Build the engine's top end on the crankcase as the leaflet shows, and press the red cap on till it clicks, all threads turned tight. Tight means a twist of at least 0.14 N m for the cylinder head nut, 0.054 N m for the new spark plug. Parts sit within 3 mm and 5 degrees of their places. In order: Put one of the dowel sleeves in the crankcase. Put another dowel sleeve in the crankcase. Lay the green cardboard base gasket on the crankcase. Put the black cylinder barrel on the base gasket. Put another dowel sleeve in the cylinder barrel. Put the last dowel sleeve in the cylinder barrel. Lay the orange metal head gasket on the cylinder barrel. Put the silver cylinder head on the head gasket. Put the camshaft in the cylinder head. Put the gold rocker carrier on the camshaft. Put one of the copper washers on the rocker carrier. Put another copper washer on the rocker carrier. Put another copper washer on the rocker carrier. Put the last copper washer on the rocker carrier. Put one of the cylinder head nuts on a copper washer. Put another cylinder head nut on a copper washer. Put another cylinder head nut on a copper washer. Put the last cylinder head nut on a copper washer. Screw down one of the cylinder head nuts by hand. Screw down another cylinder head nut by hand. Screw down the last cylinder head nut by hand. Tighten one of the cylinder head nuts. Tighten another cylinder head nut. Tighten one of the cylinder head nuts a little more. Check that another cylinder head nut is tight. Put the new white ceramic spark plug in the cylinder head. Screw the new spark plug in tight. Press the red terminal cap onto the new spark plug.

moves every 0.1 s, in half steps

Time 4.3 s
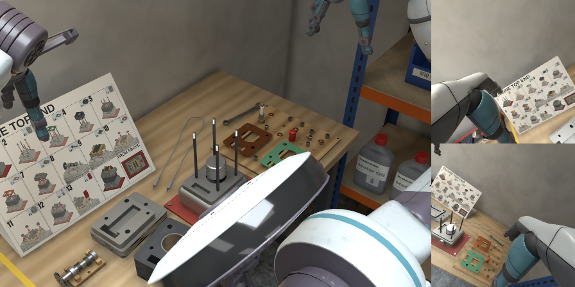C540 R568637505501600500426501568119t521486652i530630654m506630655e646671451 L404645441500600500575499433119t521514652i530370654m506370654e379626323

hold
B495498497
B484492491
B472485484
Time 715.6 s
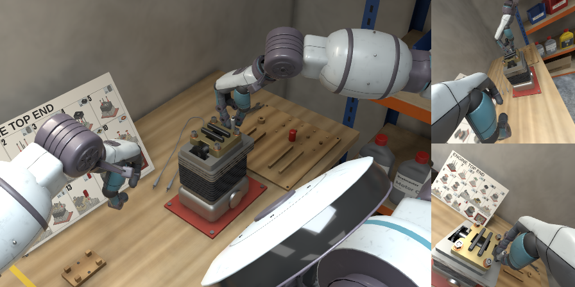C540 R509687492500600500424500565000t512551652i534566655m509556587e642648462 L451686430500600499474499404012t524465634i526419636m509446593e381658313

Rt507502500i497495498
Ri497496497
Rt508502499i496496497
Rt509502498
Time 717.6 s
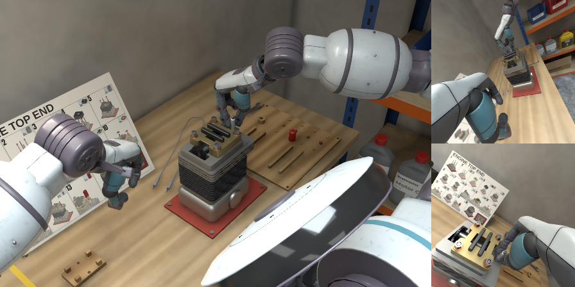C540 R509687492500600500424500565000t512551652i533566655m509556587e642648462 L451686430500600499474499404012t524465634i526419636m509446593e381658313

Rt507502500i497495498
Rt508502499i497496497
Rt509502498i496496497
Rt509503498i495495497
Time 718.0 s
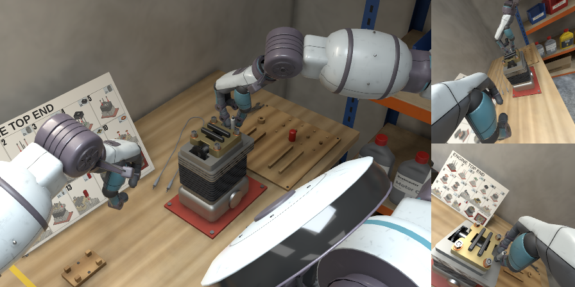C540 R509688492500600499424500565000t514548652i530569655m509556587e642648462 L451686430500600499474499404012t524465634i526419636m509446593e381658313

Rt510504499
Ri497494498
Rt509506498
Rt505498500i498501500
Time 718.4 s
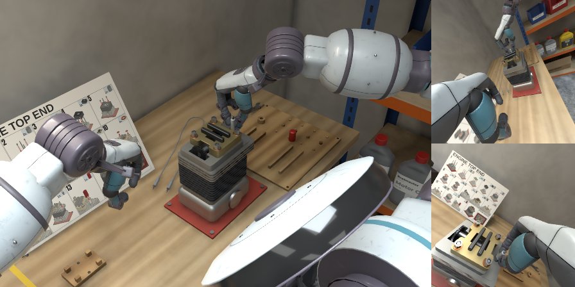C540 R509688493500600500424500565000t519546653i525571655m509556587e642648462 L452686430500600499474499404012t524465634i526419636m509446593e381658313

Rt504495500i499503500
Rt503494500i499505500
Rt499496500i502503500
Rt493500500i507500500
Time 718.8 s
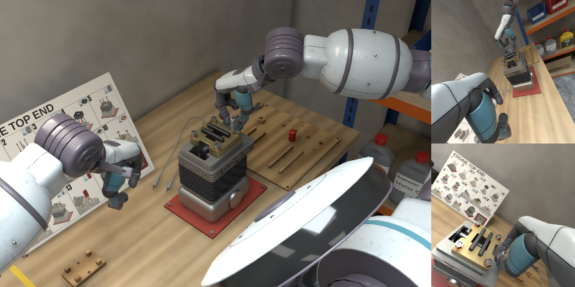C540 R509687492500600500424500565005t521540653i525575655m509556587e642648462 L451686429500600499474499404012t524465634i526419636m509446593e381658313

Rt488504500i511496500
Rt488508500i511493500
Rt493508500i505493500
Rt501508500i500492499
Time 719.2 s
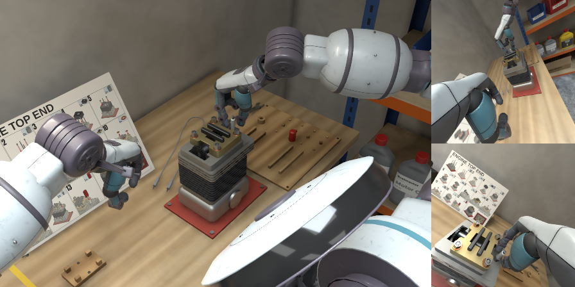C540 R509687493500600499424500566000t508547653i537569656m509556587e642648462 L452686430500600499474499404012t524465634i526419636m509446593e381658313

Rt506508499i495491497
Rt508507499i495492497
Rt506503499i496495498
Rt507502500
